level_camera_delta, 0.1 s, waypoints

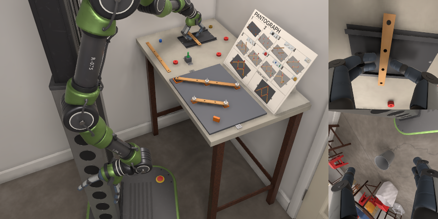R -297 1151 761, -52 85 -14, 85 52 -1, 126, tips 0 -75 146, 12 74 147, -12 74 147. L 119 1057 1690, 0 100 0, 91 0 41, 27, tips 0 22 130, 12 -21 131, -12 -22 131. Base. Camera 1869, -3 69 73, 100 4 0

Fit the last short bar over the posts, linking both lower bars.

R500500500501500499500 L500500500500500500499t500498500i500502500m500502500 B500499500
